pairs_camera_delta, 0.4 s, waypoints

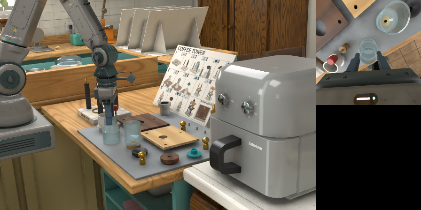R -166 49 1456, 5 96 28, -2 28 -96, 45. Base. Camera 1422, -5 -96 -27

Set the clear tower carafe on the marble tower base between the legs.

position x=-4 y=-66 z=-9 rotation rx=-0.3 ry=+0.1 rz=-0.4 grip=-10 | base forward=+0 left=+0 turn_left=+0.0
